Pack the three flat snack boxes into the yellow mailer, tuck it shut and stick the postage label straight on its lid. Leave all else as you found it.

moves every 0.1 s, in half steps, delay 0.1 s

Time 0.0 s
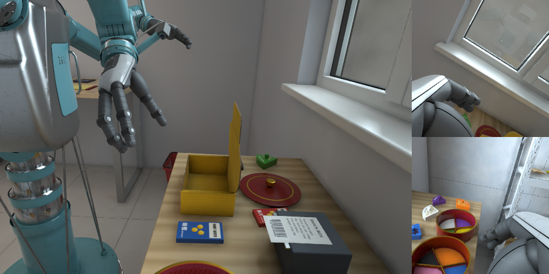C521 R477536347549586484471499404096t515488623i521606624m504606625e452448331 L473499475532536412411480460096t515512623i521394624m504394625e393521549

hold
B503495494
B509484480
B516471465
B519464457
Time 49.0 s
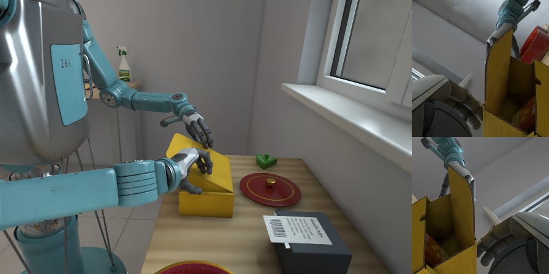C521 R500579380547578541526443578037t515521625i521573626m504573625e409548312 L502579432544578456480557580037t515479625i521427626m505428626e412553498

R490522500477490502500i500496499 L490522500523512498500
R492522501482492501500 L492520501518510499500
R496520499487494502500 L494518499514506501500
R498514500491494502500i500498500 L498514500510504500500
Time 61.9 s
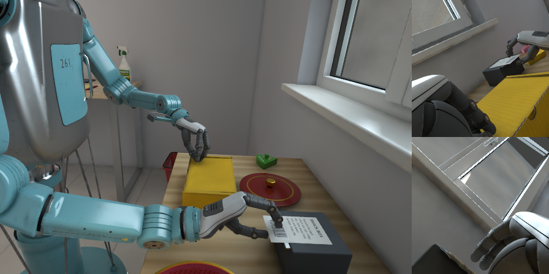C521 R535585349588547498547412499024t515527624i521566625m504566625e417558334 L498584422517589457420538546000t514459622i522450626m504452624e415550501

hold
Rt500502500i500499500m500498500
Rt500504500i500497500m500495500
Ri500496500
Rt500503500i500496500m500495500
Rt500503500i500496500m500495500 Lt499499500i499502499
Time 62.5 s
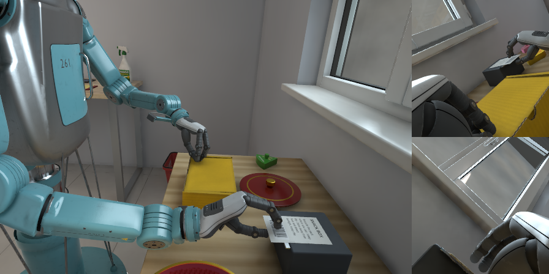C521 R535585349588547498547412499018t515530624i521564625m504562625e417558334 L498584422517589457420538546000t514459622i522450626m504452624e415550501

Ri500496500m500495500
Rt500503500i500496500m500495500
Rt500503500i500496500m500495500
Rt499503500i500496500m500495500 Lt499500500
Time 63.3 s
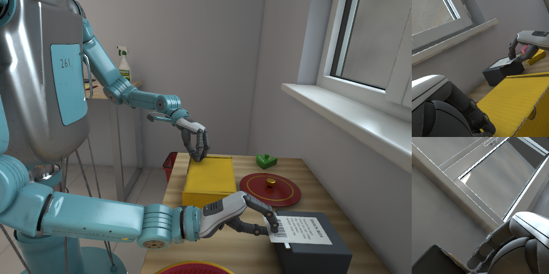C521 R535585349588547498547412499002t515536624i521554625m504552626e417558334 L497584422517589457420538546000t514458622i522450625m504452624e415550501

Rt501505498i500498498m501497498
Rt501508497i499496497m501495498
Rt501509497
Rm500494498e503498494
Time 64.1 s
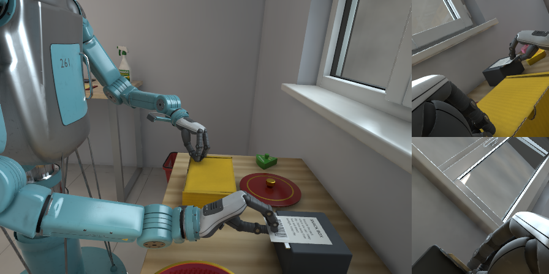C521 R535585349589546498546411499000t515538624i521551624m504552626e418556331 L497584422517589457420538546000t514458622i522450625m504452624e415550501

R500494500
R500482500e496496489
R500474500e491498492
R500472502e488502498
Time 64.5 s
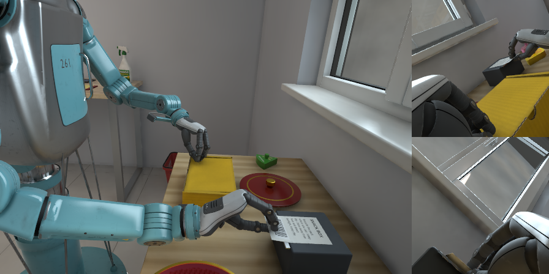C521 R535583349588547498547412499000t515539624i521551624m504551626e419555327 L498585422517589457420538546000t514458622i522450625m504452624e415550501

R497464508e481506505
R494452513e475508512
R488438522e465512524
R484428532e461520546
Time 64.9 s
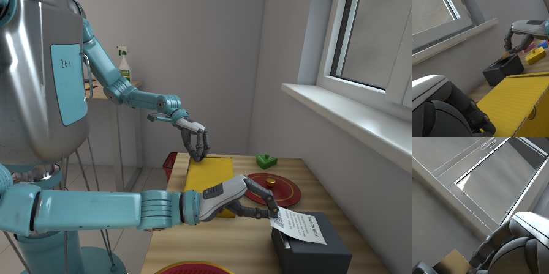C521 R534576350588547498547412499000t516539623i521552624m504550625e415556328 L498585422517589457420538546000t514458622i522450625m504452624e415550501

R475434548e455522567
R466446561498502500500e460516562
R460468574e472506529
R456488583496500499500t500507498i500496499e484500499 Lm499498501
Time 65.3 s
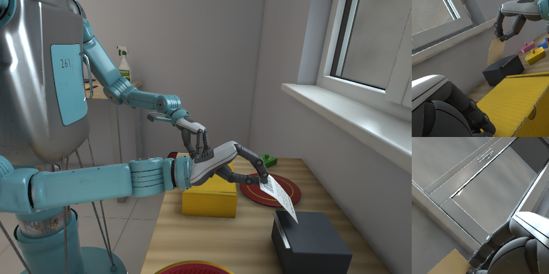C521 R529562360588547498547412499000t516539623i521552624m504550625e406560340 L497585422517589457420538546000t514458622i522450625m504452624e415550501

R453500587496500499500e494498489
R453502589496500499500e498500498
R453504589496500499500e503502507
R455504587m500495498e506502513
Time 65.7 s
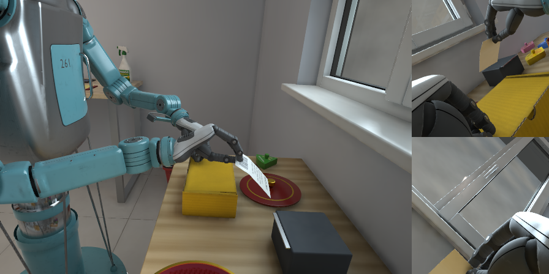C521 R518560378588547496547412501000t516539624i521552625m504550625e403560340 L497585422517589457420538546000t514458622i522450625m503452624e415550501

R460506576e512502510
R466508565498500502500e517500505
R471512558t499508497m501496498e517502509
R472512554e518502513 Lm500499501
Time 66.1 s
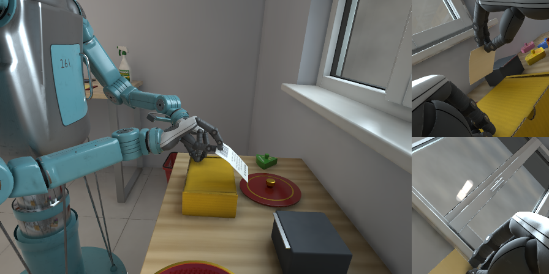C521 R509562395588547495547412502000t515539624i521552625m503549625e406560342 L497585422517589457420538546000t514458622i522450625m503452624e415550501

R474512550e511502518
R478510543500498500500
R487506526
hold
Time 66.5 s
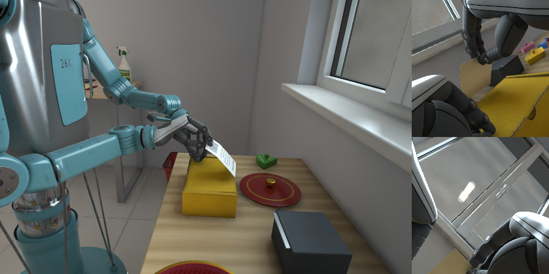C521 R504564405588547495547412503000t515539624i521552625m504549625e408561346 L497585422517589457420538546000t514458622i522450625m503452624e415550501

Li500503499
R500500500
hold
R500504500496494499500 L504496501498500502500
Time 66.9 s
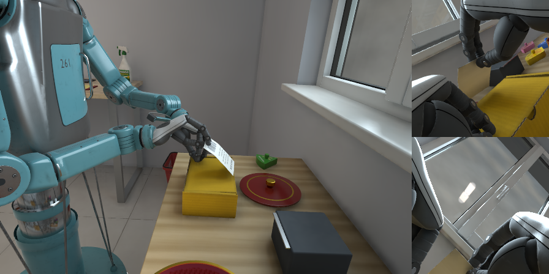C521 R503564406588547496547412503000t515539624i521552625m504549625e407561347 L497585422517589457420538546000t514459622i522450625m503452624e415550501

R500510498492488501500 L508490501496502501500
R498510498490486500500 L520484502494504499500
R498510500490488500500 L530482502492506497500t500499500
R500512500494492501500 L540484501492510497500m501500500
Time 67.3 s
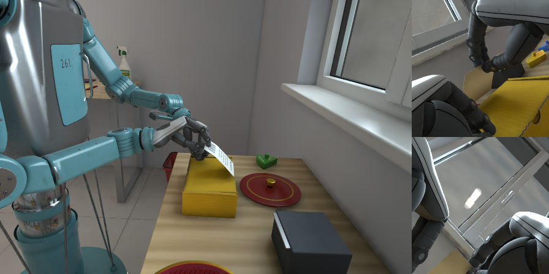C521 R503566406588547499546412511000t515539624i521552625m504549625e408560343 L499583422516588455420539546000t513459622i522451625m503451625e418549502

R500512498 L547488500492512497500m501501500
R496512499500500502500 L549490501491512494500
R492514501501500504500 L545492500491510494500
R487516502501500506500 L542494495493510495500
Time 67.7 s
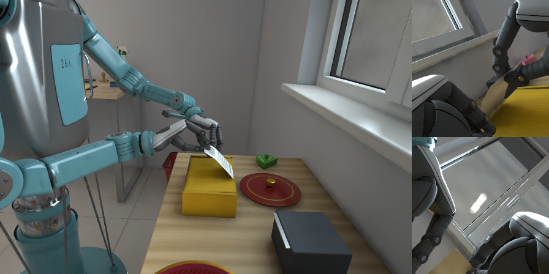C521 R503568406588547501547413515000t515539624i521552625m504549625e408560341 L509580422515584448426544550000t514459622i522450625m504451625e429541504

R486520501501500506500 L537496488493512495500
R486524499501500506500 L528496481493512493500
R486526499501500508500 L519498473496512491500
R490526500499500514500 L513502464499508494500
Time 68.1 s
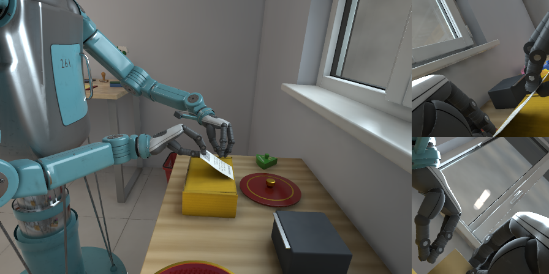C521 R500572407586551501550415514000t515539624i521552625m504549625e406560341 L516579420514581443432550554000t514459622i522450625m504451625e434540497

R496524501501500518500 L506506458
R500520500502500523500 L501514464
R504518499502500523500 L499520473
R504514501500500520500e506500501 L499522484
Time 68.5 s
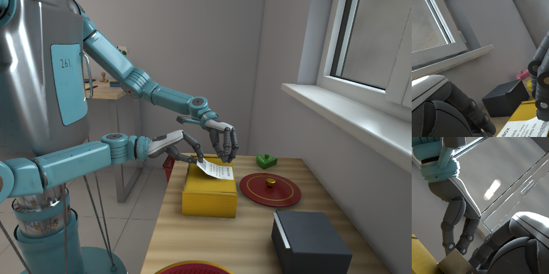C521 R498578407579562501561422514000t515539624i521552625m504549625e403560342 L518580412514580442435552556000t514459622i522450625m504451625e436541489

R504510501501500518500e515500495 L499520494
R504504501 L500516498
R502502500 L500512500m500502499
Lm500502500
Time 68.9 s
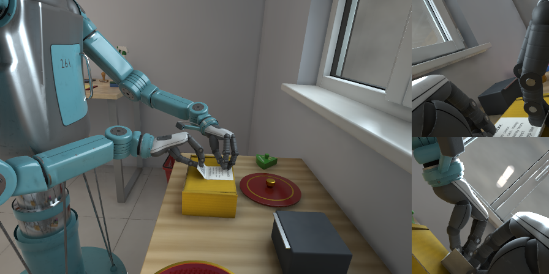C521 R499580407571571502570430513000t515539623i521552625m504549625e405560342 L518584410514580442435552556000t514459622i522450625m504451625e436542485

hold
hold
R502500500t499504499i500498500m500498499
R502498500t500501500i500499500m500499500
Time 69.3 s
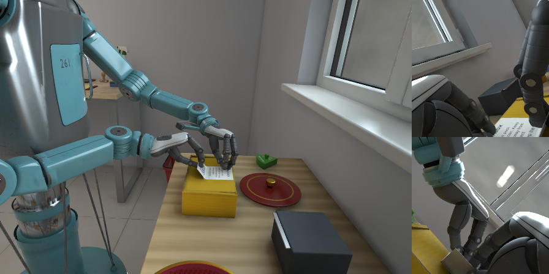C521 R499581407571571502570430513000t515539623i521552625m504549625e405560342 L518584410515580441436553555000t514459622i522450625m504452625e436542485

R504494501t500499500i500501500m500501500
R504492499t500499500i500502500m500502500
R504492499t500498500i500503500m500503500
R502492500t500498499i500503500m500503500
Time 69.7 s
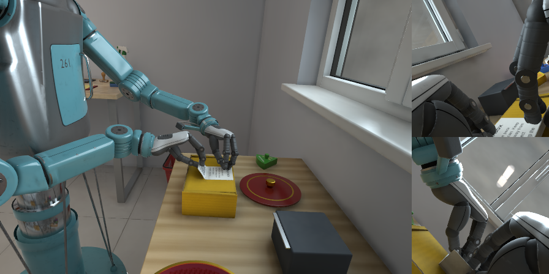C521 R499580407571571502570430513000t516536624i521553625m504550625e405560342 L518584410515580441436553555000t514459622i522450625m504452625e436542485

R500492500t499494499i500507500m500510500
Rt499493499i500507500m500510500
R498496500t499495500m500508500
R496496499t498497500
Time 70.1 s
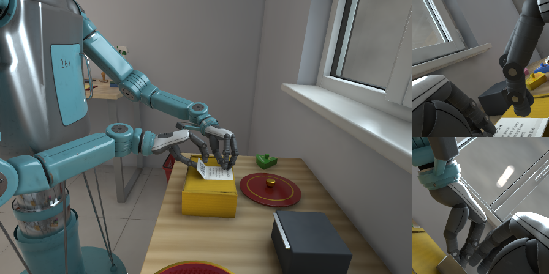C521 R500579407571571502570430513017t516528624i521560625m504560625e406560342 L518584410515580441436553555000t514459622i522450625m504452625e436542485

R496498499500500502500
R496498499i500501500
R496498499t498502499 Lm500501500
R496498499
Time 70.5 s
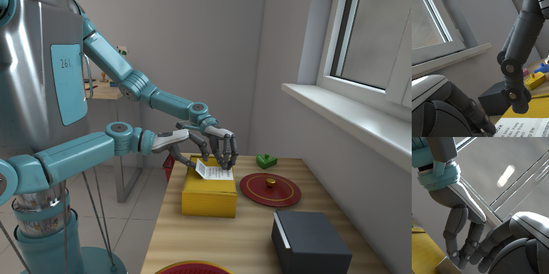C521 R499578407570571502570430513021t516525625i521562625m504562625e405560342 L518584410515580441436553555000t514459622i522450625m504452625e436542485

Rt498503499
R494498499
Rt498503500
Rt498504500
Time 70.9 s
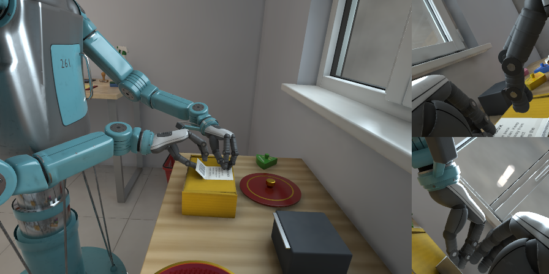C521 R499578407570571502570430513020t515526624i521562625m504562625e405560342 L518584410515580441436553555000t514459622i522450625m504452625e436542485

R496500499
R496500499
Rt501501500
Rt501501500
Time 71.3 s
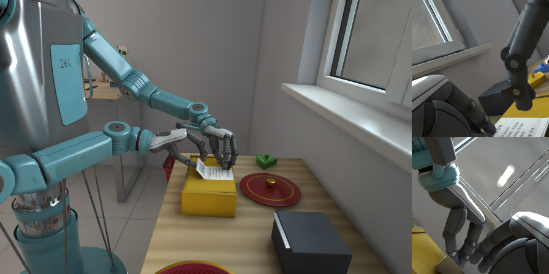C521 R498578407570571502570430513017t514530624i521562625m504562625e404560342 L518584410515580442436553555000t514459622i522450625m504452625e436542485

hold
Rt501501500
hold
R496500499506500503500
R488498498513500505500
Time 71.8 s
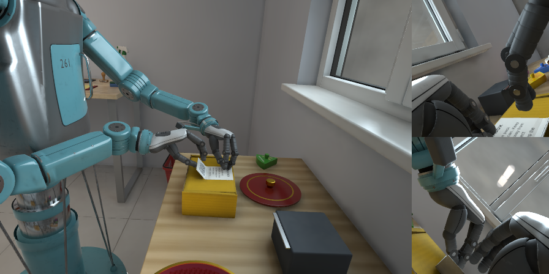C521 R498578407570571502571430513016t515531624i521562625m504562625e404560342 L518584410515580442436553555000t514459622i522450625m504452625e436542485

R478496496517500505500
R476494496517500507500
R489484494519498508500
R506476489519498506500
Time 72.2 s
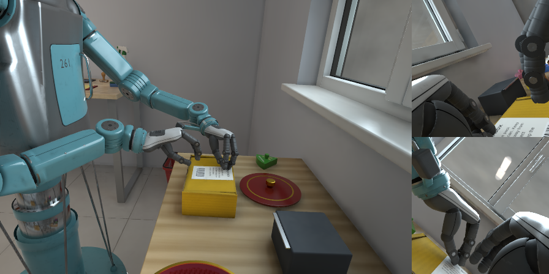C521 R493576406567574511574433505016t515531624i521562625m504562625e401560340 L518584410515580442436553555000t514459622i522450625m504452625e436542485

R530480481519498506500
R553490477519498506500
R574502475516496503500
R584512477512494500500
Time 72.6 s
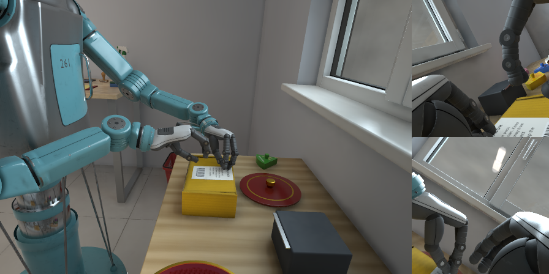C521 R501573403563574523576436497016t515531624i521562625m504562625e404559336 L518584410515580442436553555000t514459622i522450625m504452625e436542485

R579520482510492500500
R568528486508494499500
R548530493
R529530497
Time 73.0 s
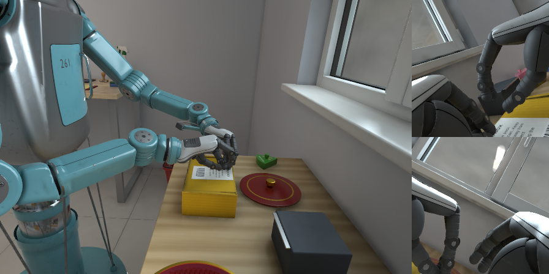C521 R516578399562572531576436496016t515531624i521562625m504562625e416558333 L518584410515580442436553555000t514459622i522450625m504452625e436542485

R514528501
R504524501
R492516501
R480510500
